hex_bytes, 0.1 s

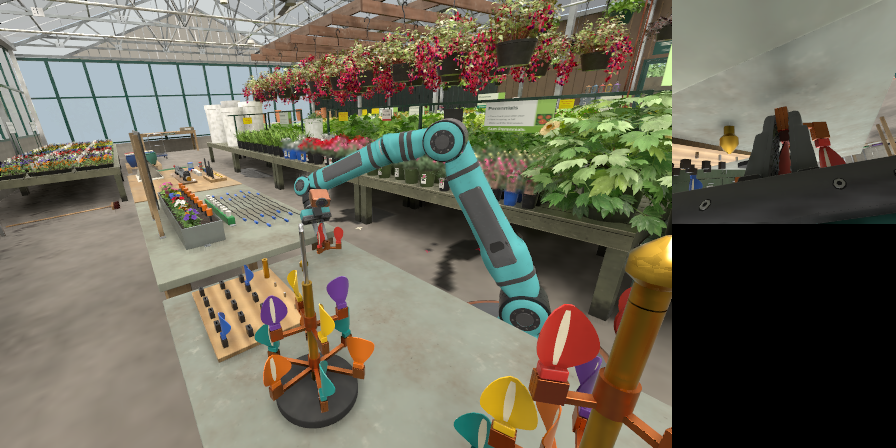R -76 453 1062, 25 75 -62, 93 0 38, 11. Base. Camera 509, -2 35 94, 100 5 0

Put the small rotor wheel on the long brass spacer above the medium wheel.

7027AF805800800800FF8800800800
